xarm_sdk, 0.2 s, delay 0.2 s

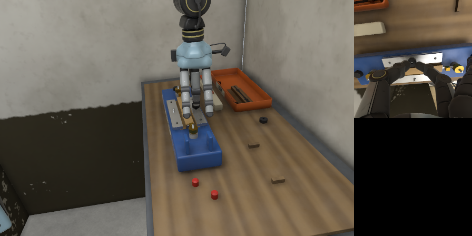R 704 -13 120, 0 -1 -100, -70 -71 0, 11, tips 0 -19 176, 30 124 157, 0 16 178, -30 125 157. Camera 197 -488 455, 57 65 -50, 72 -69 -7
arm.set_servo_cartesian([703.6, -13.0, 119.6, 179.7, -0.4, -44.7])
arm.set_gripper_position(62)
arm.move_thumb(0.0, -18.5, 175.9)
arm.move_index(30.3, 124.4, 156.9)
arm.move_middle(0.0, 15.9, 178.2)
arm.move_ring(-30.3, 124.6, 157.0)

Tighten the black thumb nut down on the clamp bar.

arm.set_servo_cartesian([704.9, -13.4, 119.4, 179.7, -0.4, 0.7])
arm.move_thumb(0.0, -18.4, 175.5)
arm.move_index(30.3, 124.7, 156.6)
arm.move_middle(0.0, 16.4, 178.5)
arm.move_ring(-30.3, 124.9, 156.7)
